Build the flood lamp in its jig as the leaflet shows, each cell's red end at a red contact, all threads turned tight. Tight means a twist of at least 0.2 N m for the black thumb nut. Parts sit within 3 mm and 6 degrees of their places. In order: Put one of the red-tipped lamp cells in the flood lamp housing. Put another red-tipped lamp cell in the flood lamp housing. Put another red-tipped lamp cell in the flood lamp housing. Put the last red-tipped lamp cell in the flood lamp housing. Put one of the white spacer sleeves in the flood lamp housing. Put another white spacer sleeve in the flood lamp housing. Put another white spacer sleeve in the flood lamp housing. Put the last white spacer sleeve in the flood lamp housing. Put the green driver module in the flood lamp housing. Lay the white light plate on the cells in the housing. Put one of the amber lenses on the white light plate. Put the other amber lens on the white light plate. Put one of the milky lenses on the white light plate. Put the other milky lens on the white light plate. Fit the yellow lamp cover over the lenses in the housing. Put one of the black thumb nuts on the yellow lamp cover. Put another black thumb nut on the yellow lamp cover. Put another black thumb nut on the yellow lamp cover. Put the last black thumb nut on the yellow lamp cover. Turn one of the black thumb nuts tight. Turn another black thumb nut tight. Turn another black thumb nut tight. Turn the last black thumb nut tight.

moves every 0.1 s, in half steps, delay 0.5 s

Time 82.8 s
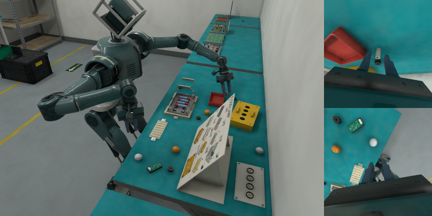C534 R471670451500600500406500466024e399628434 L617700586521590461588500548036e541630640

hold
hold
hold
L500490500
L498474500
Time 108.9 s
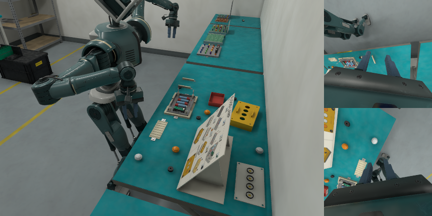C534 R472651451500600500406500467033e399609434 L525641698495595470571524566042e470562676

L549480516511490493500e538492479
L542484513509490494500e533494482
L537488508507492494500e529496483
L530490506505494495500e524498486
L524492505505496495500e516500490
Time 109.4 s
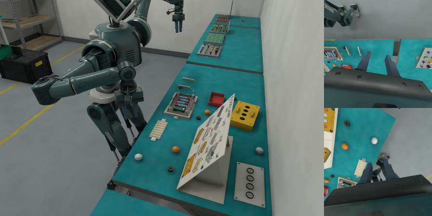C534 R471651451500600500406500467033e399609434 L540633705505598483557511581042e484556668

L515496503e509498494
L508498500
hold
hold
hold
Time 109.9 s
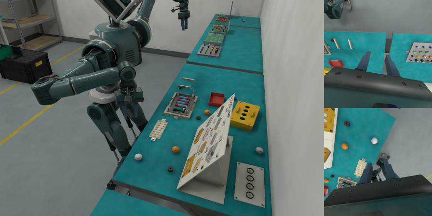C534 R471651451500600500406500467033e399609434 L551629708511599491551502586042e493554664

B500500498
B501498492
B503494482
B505490471
L500498498 B507487461
B508485453
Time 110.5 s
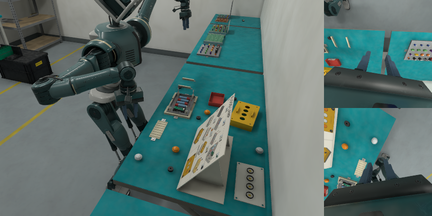C534 R472651451500600500406500467033e399609434 L553628708513599492550500586042e494554663

B510482445
B511479437
B512477431
B512476426
B513474422
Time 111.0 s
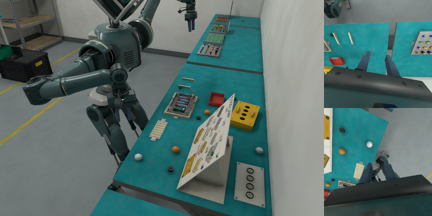C534 R463651445500600500403500474033e389609434 L565628695512599491557500582042e502554654

B513473419
B514473419
B513473419
B513474420
B513475423
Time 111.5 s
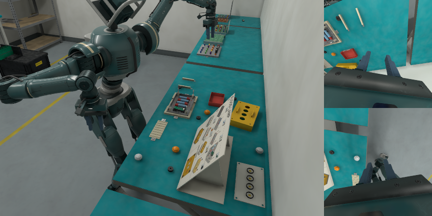C534 R436651429500600500400500498033e361609436 L594628648510599488575500566042e523554624

B513476427
B511477432
B510480439
B509482446
B508485455
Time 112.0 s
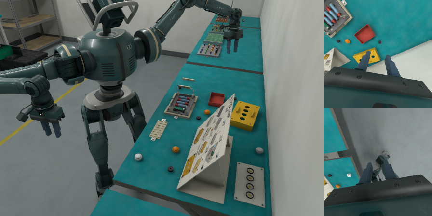C534 R397651420500600500404500528033e328609449 L613628582506599486591500541042e538554579

B507488463
B505492473
B503495483
B502498492
B504500490
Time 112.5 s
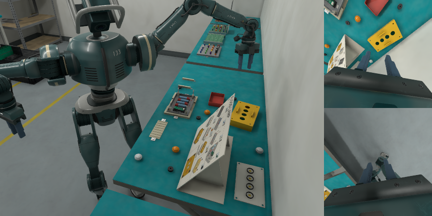C534 R364651422501600500413501550033e305609466 L613628526502599485598500518042e540554542

B509501478
B516500461
B522499446
B526499436
B528499431
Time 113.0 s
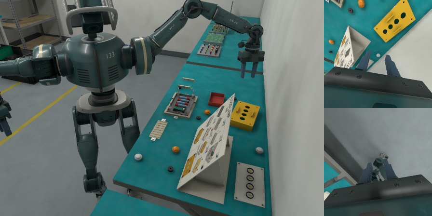C534 R353651424500600500418500558033e297609474 L610628505501599485600500509042e539554528

B528500431
B527500434
B523500443
B518499454
B512499469
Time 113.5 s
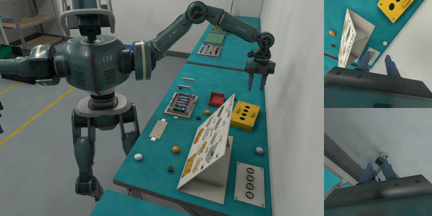C534 R342651428500600500428500570033e295609485 L609628469499599485600500493042e542554502

B506500485
hold
hold
hold
hold
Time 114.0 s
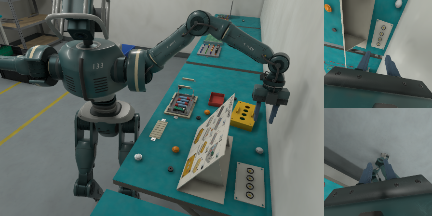C534 R327651435500600500446500584033e294609502 L596629415495599486596500471042e538554463

hold
hold
L500512500
L500530498
L504556496504500500500
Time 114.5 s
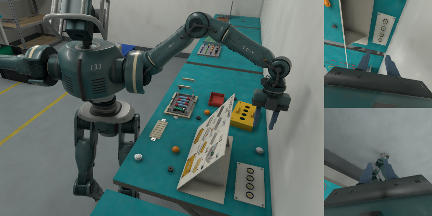C534 R325651437500600500448500585033e294609504 L594628410495599486595500469042e537554459

L506578496506502498500
L512592494508502496500
L516594496512500496500e523546460
L518596496512500496500e523552456
L518596496512500496500e523556460
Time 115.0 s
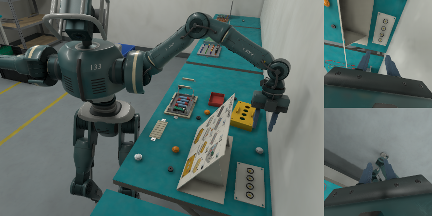C534 R325651437500600500448500585033e294609504 L594631410495599486595500468042e538555458

L514598498510500496500e524560468
L510600498506500496500e526564474
L506602498e522564482
L502602500
L500598500500500500500
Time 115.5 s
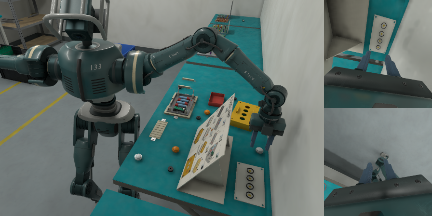C534 R325651437500600500448500585033e294609504 L597655408497600495595501468042e544566450

L500590500
L502570500
L500548500
L500528500
L500516500
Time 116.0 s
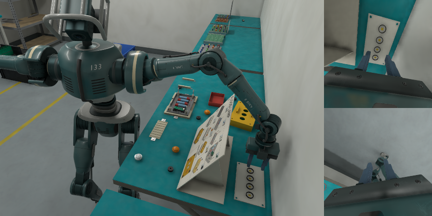C534 R325651437500600500448500585033e294609504 L600682408500600500595500467042e550583443

hold
hold
hold
hold
hold
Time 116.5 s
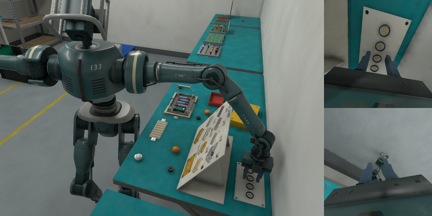C534 R325651437500600500448500585033e294609504 L600699408499600500594501467042e554596443

hold
hold
hold
L498500500
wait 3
L502506500
L502512500500500498500
L502518500
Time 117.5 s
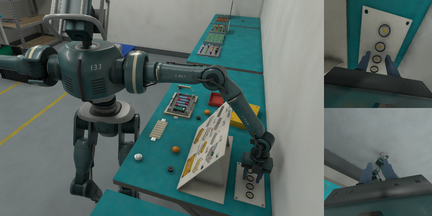C534 R325651437500600500448500585033e294609504 L600699408499600500594501467042e554597443

L500518498
L502512500
L500506500
hold
L500502500
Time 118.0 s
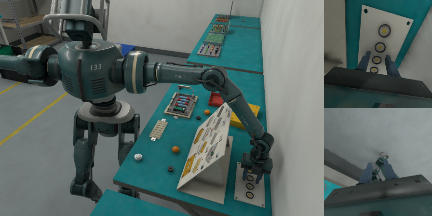C534 R325651437500600500448500585033e294609504 L600701408500600500594500467042e554598443

L500502500500500500460
L500500500500500500460
L500500500500500500460
L502500500500500500467
hold
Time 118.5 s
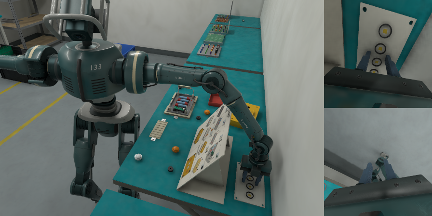C534 R325651437500600500448500585033e294609504 L600704407500600500594500467042e554600442

hold
hold
hold
hold
hold
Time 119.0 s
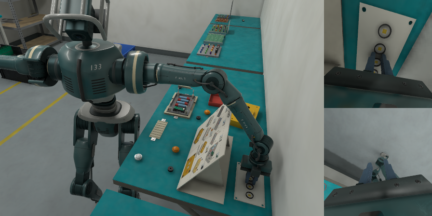C534 R325651437500600500448500585033e294609504 L600704407500600500594500467017e554600442

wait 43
L500490500
L498474500
L498448496
L498428498
L498412500e486432500
L498406500e482430502
L500400500500500502500e480434506
L498402502
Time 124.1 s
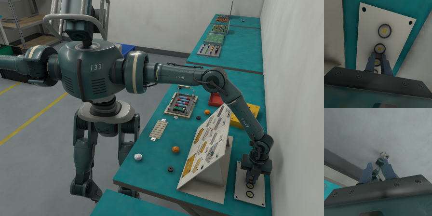C534 R325651437500600500448500585033e294609504 L600701408500600500595500467016e554598443

L496402500498500502500
L492404500496500502500
L486406502492500502500
L482408504490500504500
L482410504488500504500e475448534
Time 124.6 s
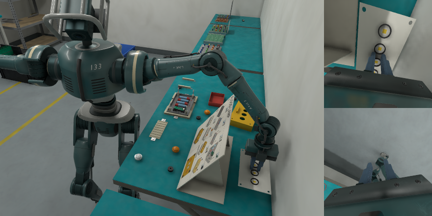C534 R325651437500600500448500585033e294609504 L600679408500600499595500468016e550581444

L484412504488500504500e474452532
L486414504490500504500e476460528
L492420504494500502500
L496436504496498502500
L498456502
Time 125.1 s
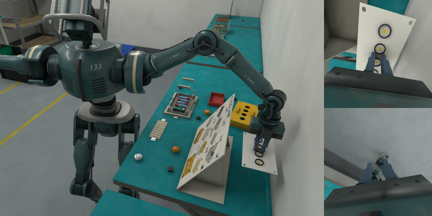C534 R325651437500600500448500585033e294609504 L597653408498600494595500468016e544565452

L500474502
L500486500
hold
L500498500
hold
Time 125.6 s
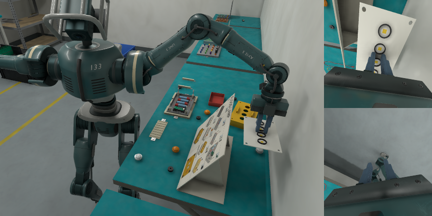C534 R325651437500600500448500585033e294609504 L594632410495599486595500468016e538555459

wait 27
B498500503
B493499513
B485498528
B477497544
B470497556
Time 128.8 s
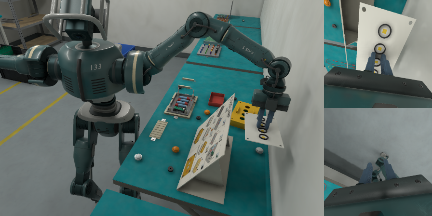C534 R325651437500600500448500585033e294609504 L594629410495599486595500469016e538554459

B465496565
B463495570
B463494570
B466495565
B470496556
